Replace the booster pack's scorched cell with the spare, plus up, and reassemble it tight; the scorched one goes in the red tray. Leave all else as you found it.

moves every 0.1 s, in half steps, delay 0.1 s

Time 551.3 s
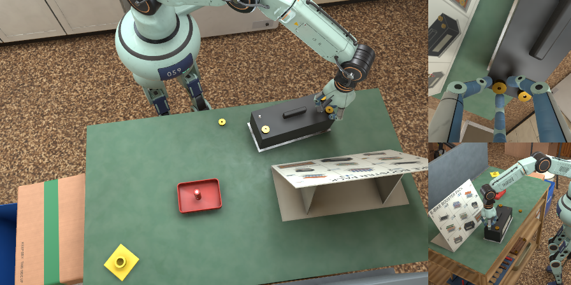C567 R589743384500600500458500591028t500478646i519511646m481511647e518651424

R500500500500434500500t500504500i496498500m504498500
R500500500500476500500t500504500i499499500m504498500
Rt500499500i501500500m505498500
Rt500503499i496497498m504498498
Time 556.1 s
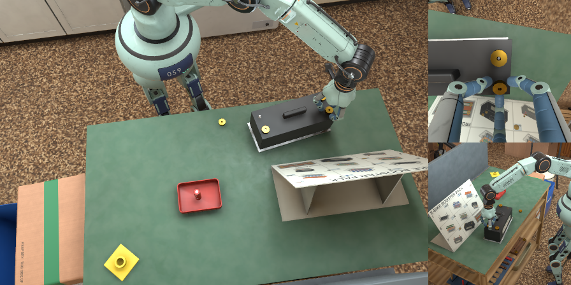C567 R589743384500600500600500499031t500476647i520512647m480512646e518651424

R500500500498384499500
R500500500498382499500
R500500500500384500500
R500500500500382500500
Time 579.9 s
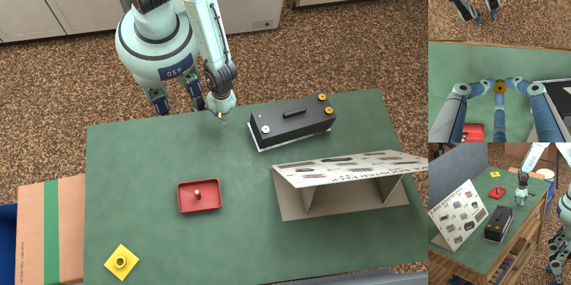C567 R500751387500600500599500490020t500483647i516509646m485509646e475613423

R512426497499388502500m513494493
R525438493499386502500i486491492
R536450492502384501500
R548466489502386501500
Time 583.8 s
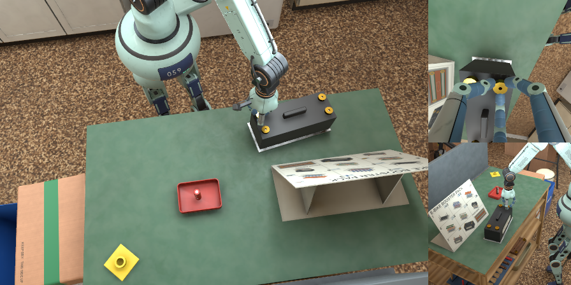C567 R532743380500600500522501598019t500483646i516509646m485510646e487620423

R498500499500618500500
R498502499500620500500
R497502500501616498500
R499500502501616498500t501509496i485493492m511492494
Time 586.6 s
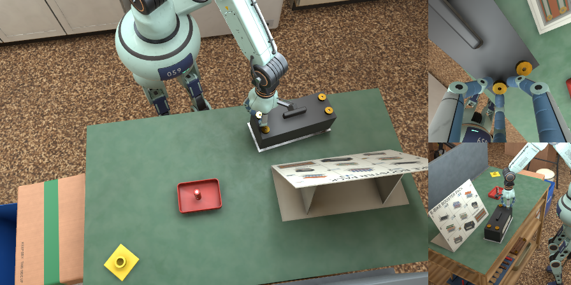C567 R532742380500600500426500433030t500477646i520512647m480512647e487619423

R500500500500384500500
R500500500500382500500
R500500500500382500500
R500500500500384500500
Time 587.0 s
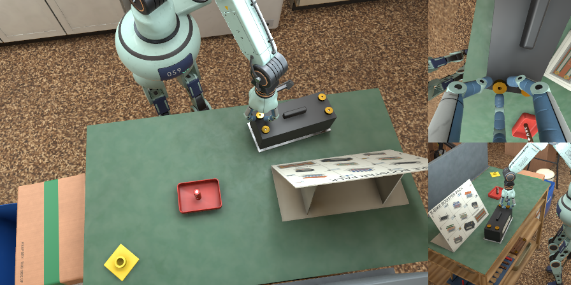C567 R531742380500600500507500400031t500477646i520512647m479512647e487619423

R500500500500384500500
R500500500500384500500
R500500500500382500500
R500500500500382500500
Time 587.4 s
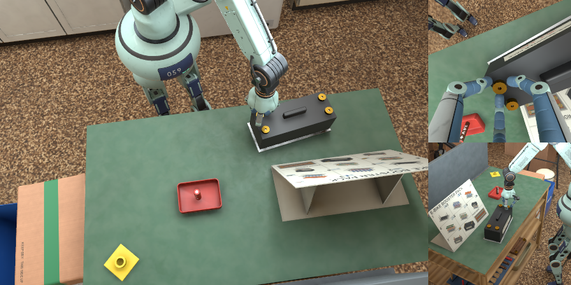C567 R531742380500600500588500452031t500477646i520512647m479512647e487619423

R500500500500382500500
R501500498500384500500
R501500498500382500500
R500500500498382499500
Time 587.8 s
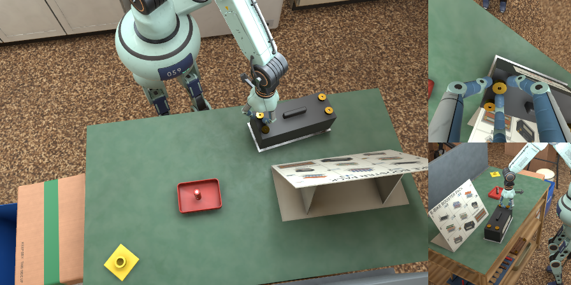C567 R532742380500600500592500539031t500477646i520512647m479512647e487620423

R500500500498382499500
R499500502500382500500
R500500500500384500500
R500500500498384499500t500504500i496498500m505498500
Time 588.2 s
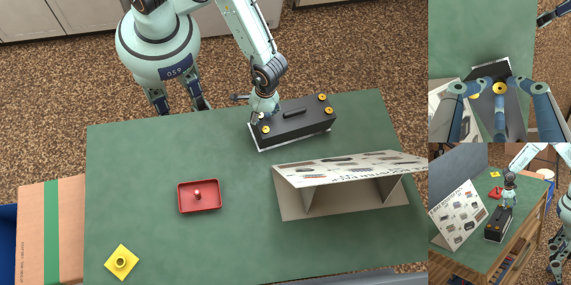C567 R531743380500600500527500596031t500477646i520512647m479512647e487619423

R500500500498384499500
R500500500500390500500t500504500i496498500m505498500
R500500500500432500500t500504500i495497500m505497500
R500500500500476500500t500504500m500499500
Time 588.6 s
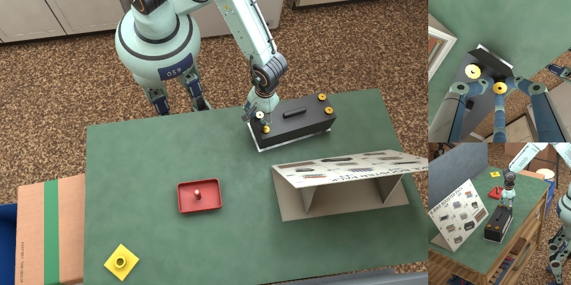C567 R532742380500600500454500589024t500480646i517510647m483510647e487619423

Rt500500501i499499499m502499499
R500500500500500500500t500503498i494496496m507496496
R500500500500508500500t500507496i490493494m513494494
R500500500500550500500m512494495
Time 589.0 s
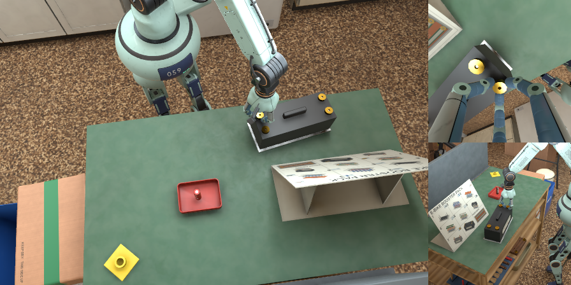C567 R532742380500600500444500583022t500481647i516510647m483509647e487619423

R500500500500594500500t500507497m511494495
R498500499500614500500t500508497i489494495
R498500499500618500500t500509496i487494494m511492494
R498500499502618501500t500510496i486493493m513491493
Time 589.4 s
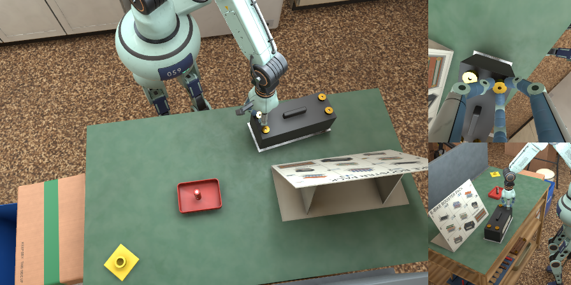C567 R532743380500600500511500599020t500482646i516509646m485510647e487619423

R500500500502618501500
R500500500500618500500
R500500500500618500500
R499498502502616501500
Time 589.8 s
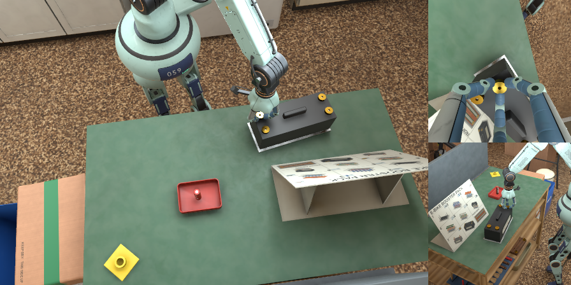C567 R532743380500600500585500553020t500482646i516509646m485509647e487620423

R499500502502616501500
R500500500500616500500
R500498500500618500500
R499500502501616498500
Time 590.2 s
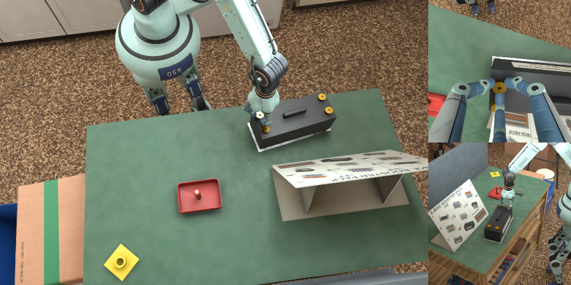C567 R532743380499600500597500477020t500482646i515509646m485509647e487620423

R500500500501618498500
R500500500502616501500
R502500501502618501500
R502500501500618500500
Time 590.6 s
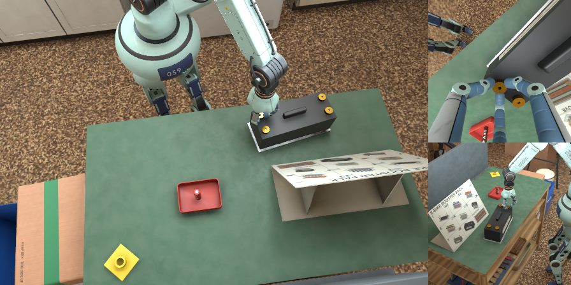C567 R531743380500600501543501410020t500482646i515509646m485509647e487620423

R500500500500616500500
R502500501500616500500
R502500501500618500500
R500500500500618500500
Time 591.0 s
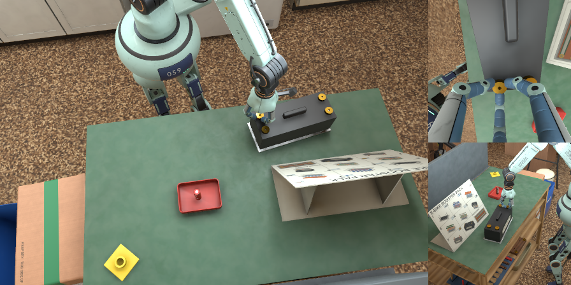C567 R531743380500600501457500410020t500482646i515509646m485509647e487620423

R500500500500618500500
R503500500500618500500
R501500498500618500500t500508496i490495495m510493494
R500500500500618500500t500502499i497498499m503497499
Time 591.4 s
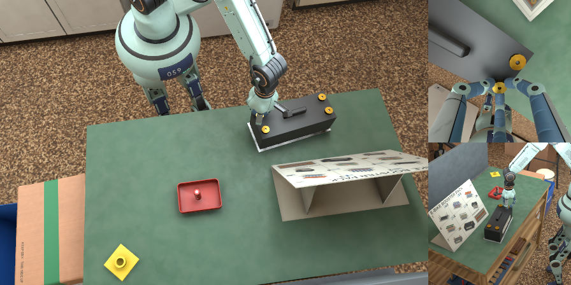C567 R531743380500600500403500478020t500482646i515509646m485509647e487620423

R500500500500600500500t500499500i501500500m499500500
R501500498500516500500t500497500i503501500m497502500
R501500498500428500500t500495500i504502500m496502500
R500500500500390500500t500496500
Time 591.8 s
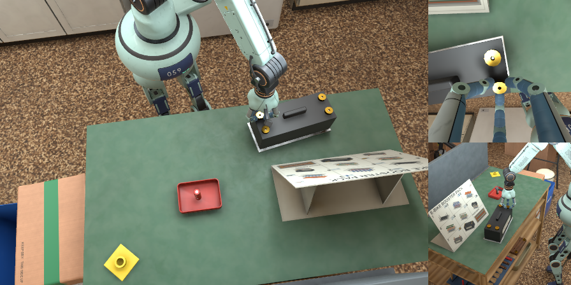C567 R532743380501600500406501534023t500480646i517510647m483510647e487619423

R500500500500384500500t500498500i502501500m497502500
R500500500498382499500t500499500i501501500
R500500500498382499500
R500500500500384500500
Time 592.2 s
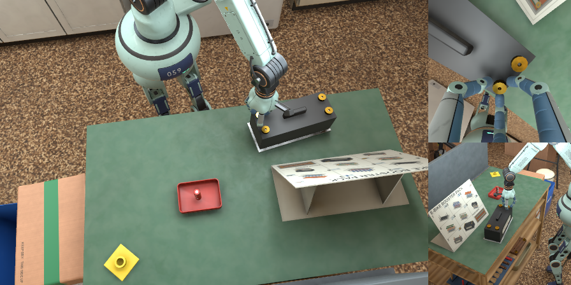C567 R532743380500600500413500450031t500477646i520511647m480512647e487620423

R500500500500382500500i501500500
R500500500500382500500
R500500500500384500500m500499500
R500500500500384500500
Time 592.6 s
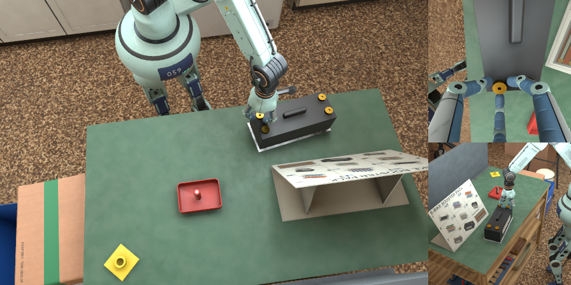C567 R532743380500600500485500401032t500476646i521512647m479513647e487620423

R500500500500382500500
R500500500498382499500
R500500500498382499500
R500500500500384500500
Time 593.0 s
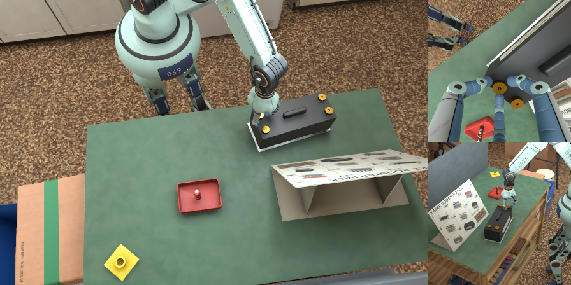C567 R532743380500600500575500434032t500476646i521512647m479512647e487619423

R500500500500382500500
R500500500500384500500
R500500500499382502500
R500500500499382502500
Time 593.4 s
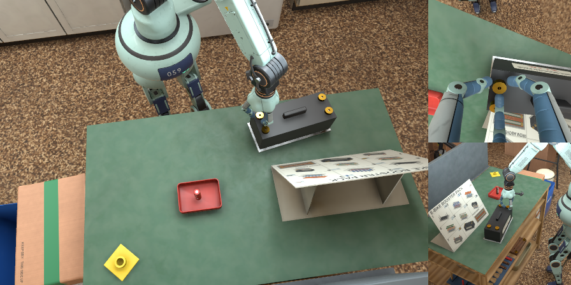C567 R532743380500600500598500518032t500476646i521512647m479512647e487620423

R500500500500384500500
R500500500500382500500
R500500500500380500500
R500500500500384500500
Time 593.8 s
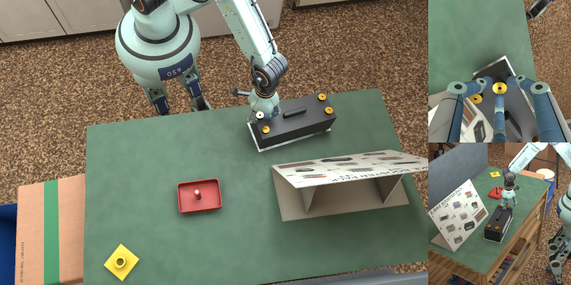C567 R531743380499600500547501588032t500476646i521512647m479512647e487620423

R500500500498384499500t500505500i495498500m505498500
R500500500498384499500
R500500500500392500500i495498500m505497500
R500500500500432500500t500505500i495497500m505497500
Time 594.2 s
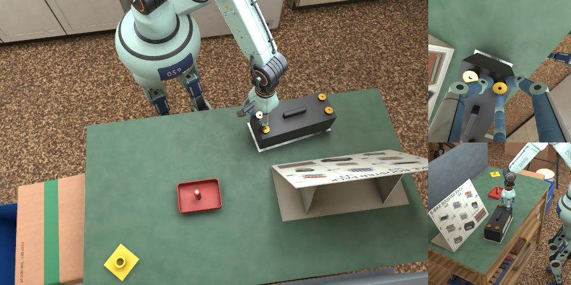C567 R532743380500600499472501596026t500480646i518511647m482511647e487619423

R500500500500476500500t500505500i500499499m501500499
Rt500502499i497497498m504498498
Rt500505497i492493495m510495495
R500500500500510500500t500509495i486490493m515492493
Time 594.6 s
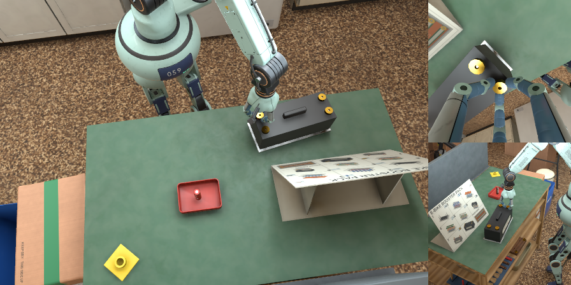C567 R532743380500600499444500583022t500482647i517511647m483510647e487619423

R500500500500550500500t500510495i486490492m515492492
R500500500500594500500t500507497i491494495m509495495
R500500500500614500500i490494495m509493495
R498500499500618500500t500508496i488494494m510492494
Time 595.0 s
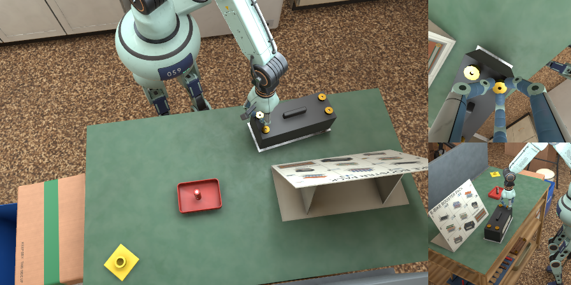C567 R532743380500600499478501598020t500482646i516509646m486510646e487620423

R498500499500618500500t500510495i486493493m511491493
R500500500500618500500m512491493
R500500500503618500500
R500500500503618500500
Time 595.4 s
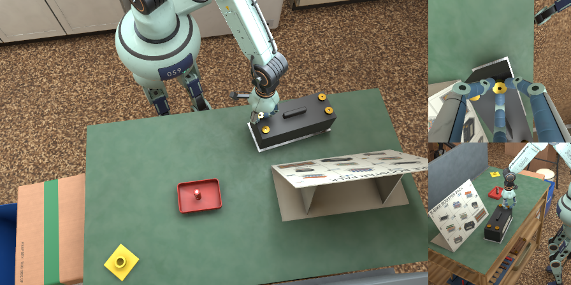C567 R532743380500600499562501578020t500482646i515510646m485509646e487620423

R500500500500616500500
R500500500500616500500
R500500500500618500500
R500500500502618501500
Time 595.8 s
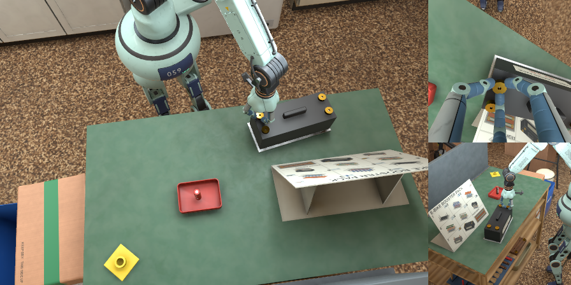C567 R532743380500600500600500500020t500482646i515509646m485509646e487620423

R500500500502616501500
R500500500500618500500
R500500500500616500500
R500500500500616500500
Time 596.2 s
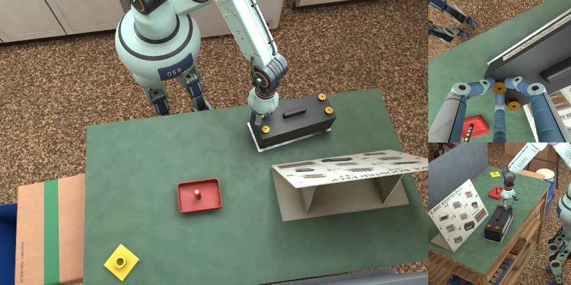C567 R531743380500600500562501422019t500482646i515509646m485509646e487620423

R500500500500618500500
R502500501500618500500
R500500500500616500500
R500500500500618500500
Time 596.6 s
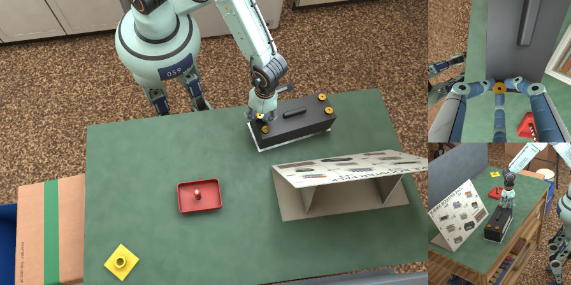C567 R531743380500600500478500403020t500482646i515510646m485509646e487620423

R502500501500618500500m511490493
R500500500500616500500
R500500500500618500500
R502500501500616500500t500508496i490494495m509493495
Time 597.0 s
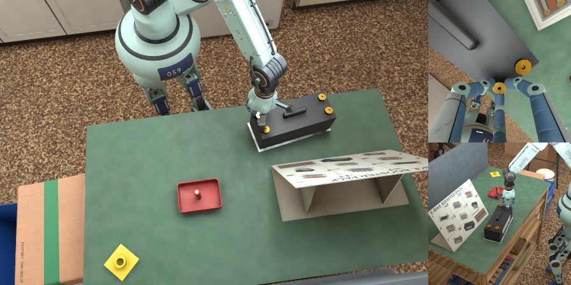C567 R531743380500600500410500457020t500482646i515510646m485508646e487620423

R502500501500616500500t500503499i497498499m503498499
R500500500500600500500t500499500i501501500m499501500
R501500498500518500500t500497500i503502500m497502500
R501500498500430500500t500496500i503502500m497502500
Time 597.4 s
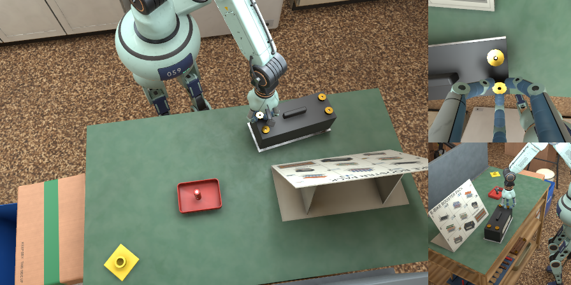C567 R531743380500600500408500539022t500481646i516510647m484509647e487620423

R500500500500392500500
R500500500500384500500i502501500m497501500
R500500500500382500500t500499500i502500500m498501500
R500500500500382500500t500499500
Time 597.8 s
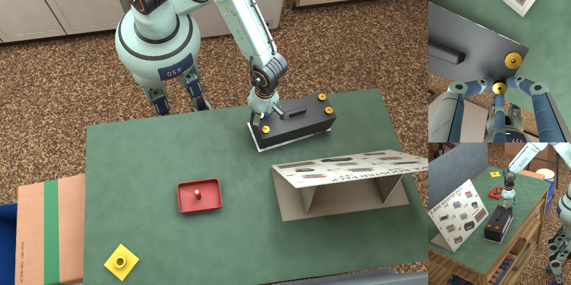C567 R532743380500600500408500461029t500477646i519512647m481511647e487620423

R500500500500382500500
R500500500500382500500
R500500500500382500500
R500500500500382500500
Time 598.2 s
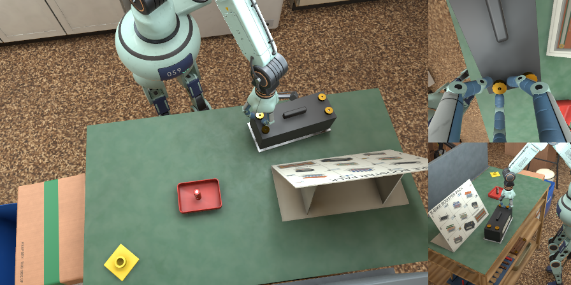C567 R532743380500600500463500407031t500477646i520512647m480512647e487620423

R500500500501382498500
R500500500501382498500
R500500500498384499500
R500500500498382499500
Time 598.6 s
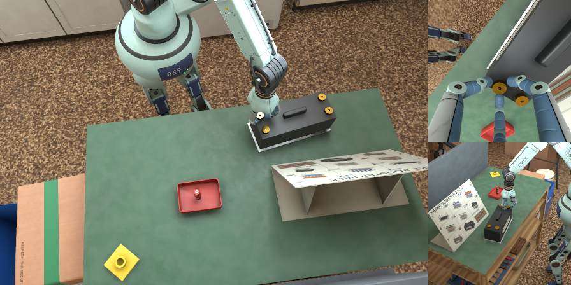C567 R532743380500600501549501413031t500477646i520512647m480512647e487620423

R500500500500384500500
R500500500499382502500
R500500500499384502500
R500500500500384500500
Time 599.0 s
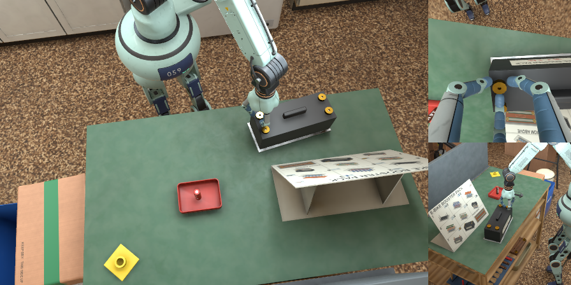C567 R532743380499600500600501495031t500477646i520512647m480512647e487620423

R500500500500382500500
R500500500500384500500
R500500500500384500500
R500500500500382500500
